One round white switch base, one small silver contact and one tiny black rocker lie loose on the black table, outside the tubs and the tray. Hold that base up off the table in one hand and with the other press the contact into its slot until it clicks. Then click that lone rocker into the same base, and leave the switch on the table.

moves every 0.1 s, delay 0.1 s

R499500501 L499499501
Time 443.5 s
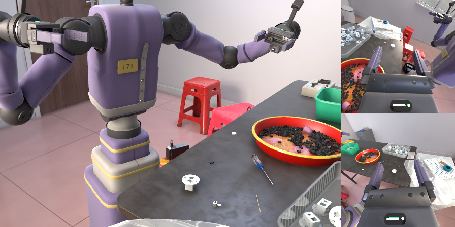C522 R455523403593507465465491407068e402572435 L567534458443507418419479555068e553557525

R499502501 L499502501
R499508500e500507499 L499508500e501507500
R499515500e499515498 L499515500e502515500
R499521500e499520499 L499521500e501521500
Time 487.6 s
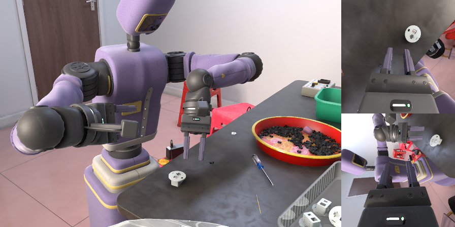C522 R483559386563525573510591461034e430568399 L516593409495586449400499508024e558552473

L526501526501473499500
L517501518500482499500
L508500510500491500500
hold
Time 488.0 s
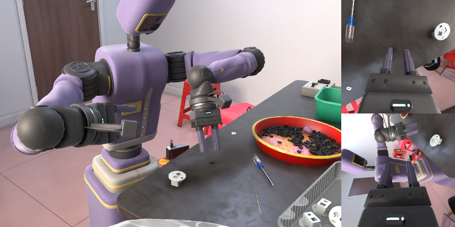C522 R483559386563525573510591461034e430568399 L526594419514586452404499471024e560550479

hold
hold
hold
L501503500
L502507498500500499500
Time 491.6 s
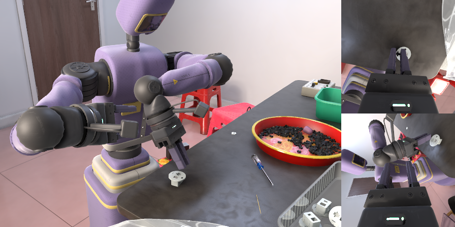C522 R483559386563525573510591461034e430568399 L508593399544587476451501413009e529549448

L499503499
hold
hold
L500499502
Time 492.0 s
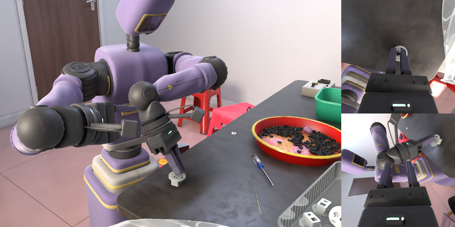C522 R483559386563525573510591460034e430568399 L507595398544587477453500411009e527550447

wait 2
L500501503500499500500
L500502503
L500501503
hold
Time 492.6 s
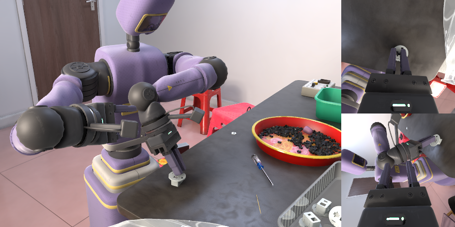C522 R483559386563525573510591461034e430568399 L507596398545587477454500411009e527550447

hold
hold
L500501501
L500502501
hold
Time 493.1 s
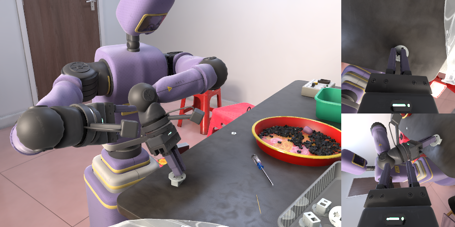C522 R483559386563525573510591461034e430568399 L507596399545587477454500411009e527551447

hold
L500499502
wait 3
L501499501500500500505
hold
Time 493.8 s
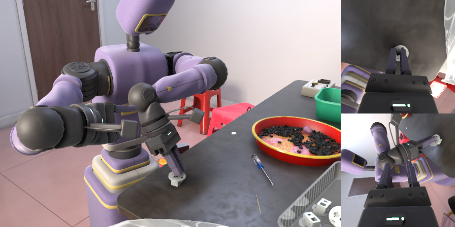C522 R483559386563525573510591461034e430568399 L507596399545587477454500411009e527551447

L500500502
hold
hold
hold
L501497501
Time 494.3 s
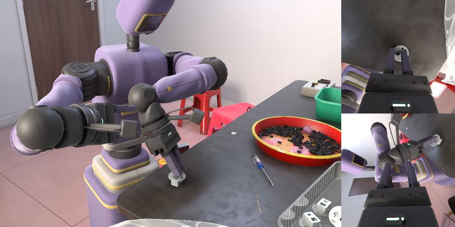C522 R483559386563525573510591461034e430568399 L507597399545587477454501411014e527551447

L502495501499500500486
L501496502
hold
hold
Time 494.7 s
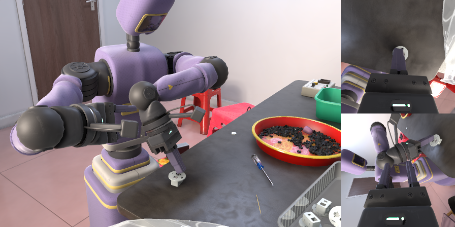C522 R483559386563525573510591461034e430568399 L507595399545586477454500411000e528550447

hold
L500500501
L500502502
L501504502
L501504502
L500504501
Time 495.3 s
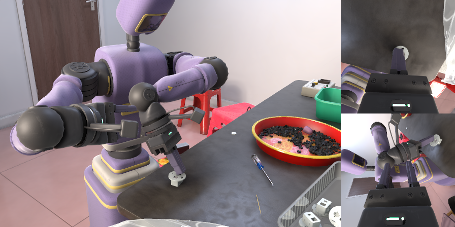C522 R483559386563525573510591461034e430568399 L507596399545586477454500411000e528551447

L500505501
hold
hold
L501504501
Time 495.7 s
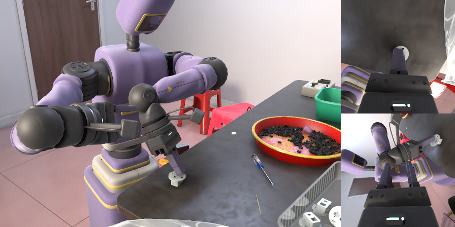C522 R483559386563525573510591461034e430568399 L507597399545586476454500411000e527551447

hold
hold
L501503501
L500499502501500501540
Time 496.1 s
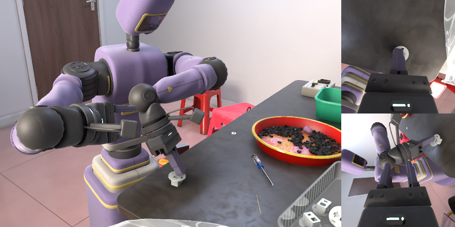C522 R483559386563525573510591461034e431568399 L507597399545586476454500411000e527551447

L498492503500500501540
L494481505500500500540
Re503499500 L488470508500500500537e491480501
L485467510e487473502
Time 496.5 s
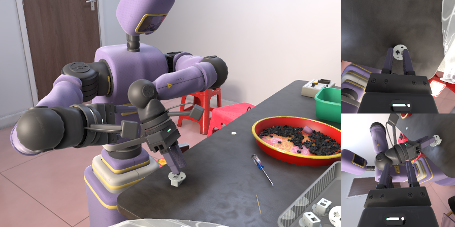C522 R483559386563525573510591461034e430568399 L506593399544587477454500411028e527549447

L486470509e488475504
L490478507e490483503
L494487504e493492501
L498494503e497498500
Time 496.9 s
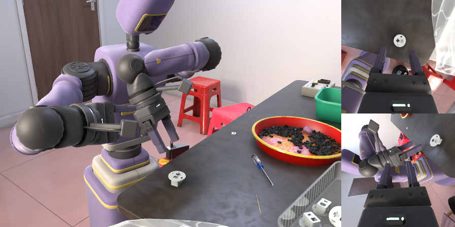C522 R483559386563525573510591461034e430568399 L500581402544587477454500411050e522538449

hold
hold
hold
hold
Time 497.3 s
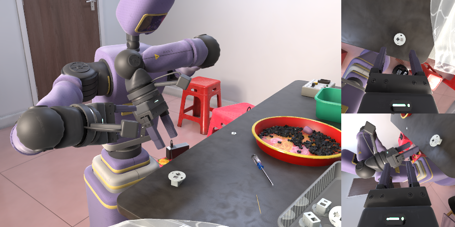C522 R483559386563525573510591461034e430568399 L499579403544587477454500411050e522537449

hold
hold
hold
hold
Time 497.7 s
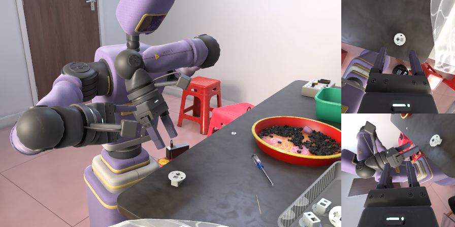C522 R483559386563525573510591461034e430568399 L500579403544587477454500411050e522537449

hold
hold
hold
hold
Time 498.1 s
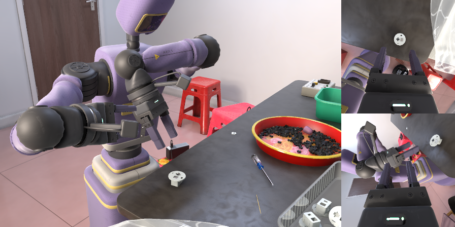C522 R483559386563525573510591461034e430568399 L500579403544587477454500411050e522537449

done
